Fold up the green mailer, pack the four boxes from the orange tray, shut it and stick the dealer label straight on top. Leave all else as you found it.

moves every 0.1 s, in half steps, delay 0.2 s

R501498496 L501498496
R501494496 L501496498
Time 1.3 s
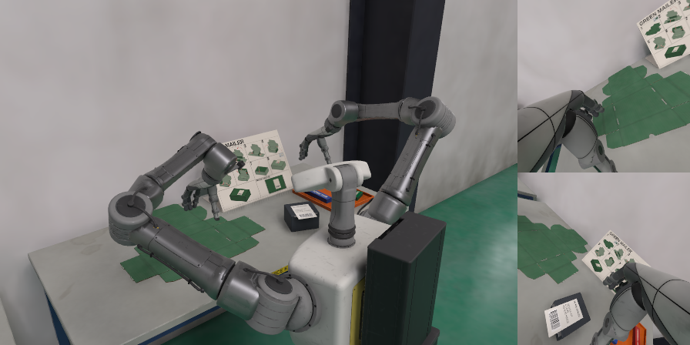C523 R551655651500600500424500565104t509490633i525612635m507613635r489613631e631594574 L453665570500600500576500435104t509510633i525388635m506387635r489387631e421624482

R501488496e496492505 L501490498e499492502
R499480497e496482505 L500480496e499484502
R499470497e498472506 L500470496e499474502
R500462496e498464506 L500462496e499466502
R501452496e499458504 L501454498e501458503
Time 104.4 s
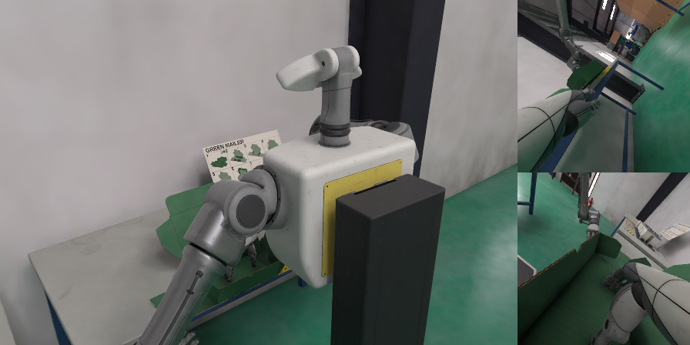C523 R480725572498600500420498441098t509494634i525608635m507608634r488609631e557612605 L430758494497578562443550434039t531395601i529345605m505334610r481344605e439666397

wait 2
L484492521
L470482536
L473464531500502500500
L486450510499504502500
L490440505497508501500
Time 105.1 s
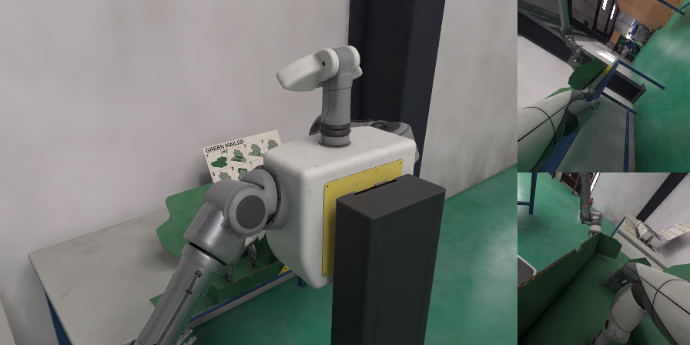C523 R480725572498600500420498441098t509494634i525608635m507608634r488609631e557612605 L427756498497578562443550434039t531395601i529345605m505334610r481344605e437666399

L484440514495514497500
L475442532492518495500
L468444546486522491500
L468442551478524482500
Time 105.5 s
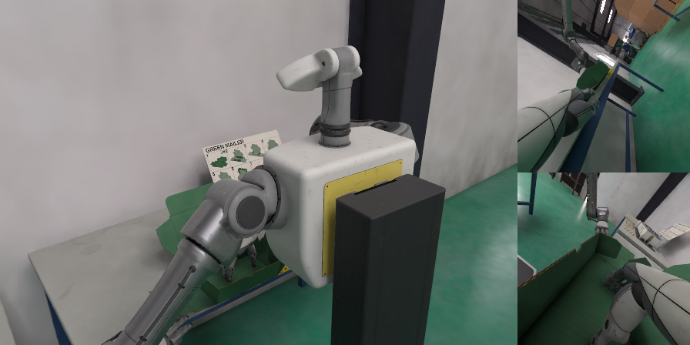C523 R480725572498600500420498441098t509494634i525608635m507608634r488609631e557612605 L424745500500580560440548436039t531395601i529345605m505334610r482344605e429658398

L473440547471526475500
L477442547469526474500m499498498
L482444550475528477500
L492446557484528480500m498497497
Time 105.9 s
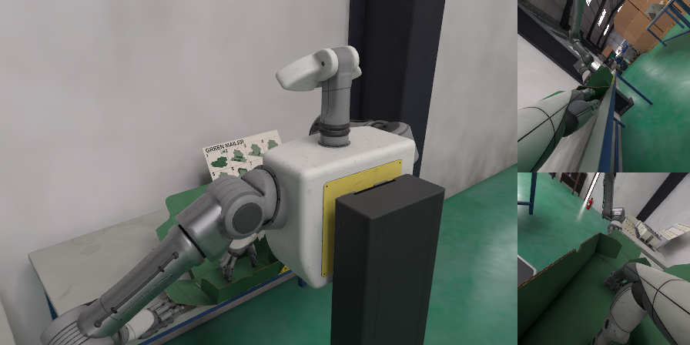C523 R480725572498600500419498441098t509494634i525608635m507608634r488609631e557612605 L419734509518586547435547440038t531395601i529345605m506336612r481344605e411646412

L503448559491526485500
L527452558499516487500m498497497
L548458554502506489500m499498497
L562470549506500490500
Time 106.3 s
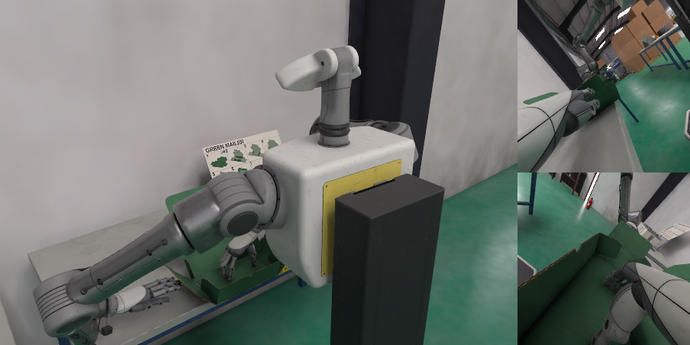C523 R480725572498600500419498441098t509494634i525608635m507608634r488609631e558612605 L417724519537588531431548447039t531395601i529345605m505335611r481344605e401640430

L562476544506500490500m500502501
L551480535510500488500m500497496
L537476528510500488500m501496494
L532472520508500491500m501494492
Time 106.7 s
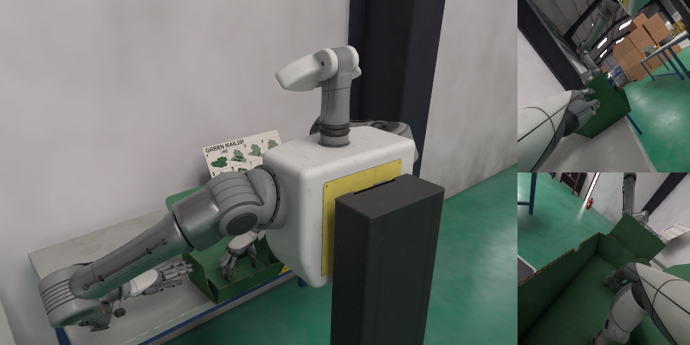C523 R480725572498600500419498441098t509494634i525608635m507608634r488609631e558612605 L428717529544584532433555450038t531395601i529345605m503337613r481344605e401641434

L534472521m501495493
L534482524501500498500m501495492
L537494528m500496492
L540506530497500505500
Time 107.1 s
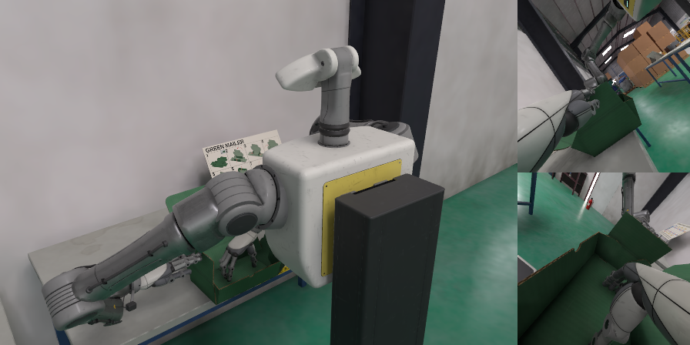C523 R480725572498600500419498441098t509494634i525608635m507608634r488609631e558612605 L435712534549579537436561453039t531395601i529345605m504336612r481344605e402643435

L539514527491500514500m500500497
L534514521481500526500m500501502
L524512515474500533500i500500499m500501503
L512506508481500526500r500502503
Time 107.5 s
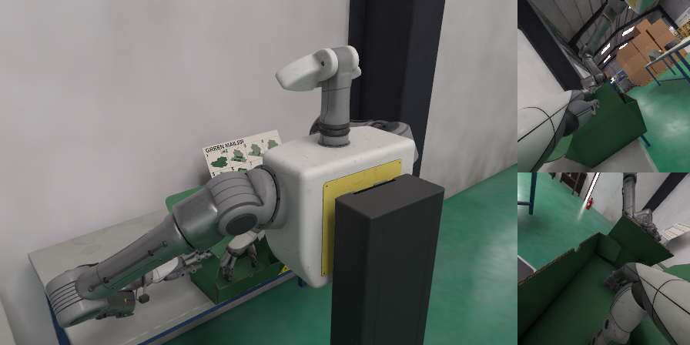C523 R480725572498600500420498441098t509494634i525608635m507608634r488609631e558612605 L442713540547581535435558452041t531395601i529344604m505332605r481342603e402645439

Li500501501m500502502
Lm500503504r500503503
Lr500503503
Lm501504506
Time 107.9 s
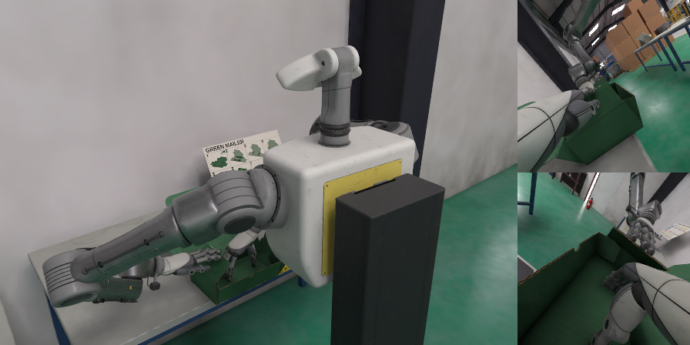C523 R480725572498600500420498441098t509494634i525608635m507608634r488609631e558612605 L445714542533591525427541446041t531395601i529344603m504330605r481342604e398638445

Li501501501m501504506
L498498499500500500500m501506507r500502503
L488484490503500495500m501507508r500502503
L475468479506500490500m501507509
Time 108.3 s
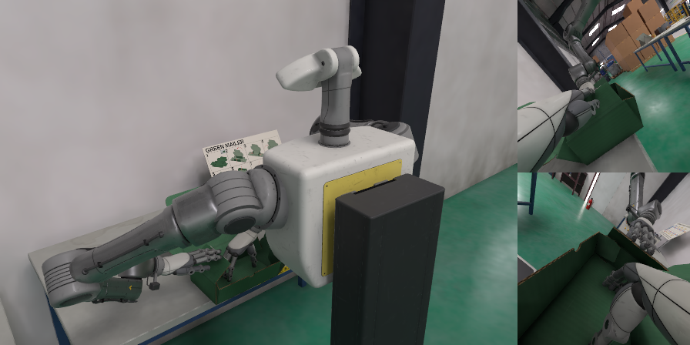C523 R480725572498600500420498441098t509494634i525608635m507608634r488609631e558612605 L445714542533591525427541446041t531395601i529345604m504331606r481343605e398638445

L466454471i499500500m500506507
L459446467500498500500r500499499
L451436462494500510500m500501501r500499498
L442434456488500516500m500497497r500499498
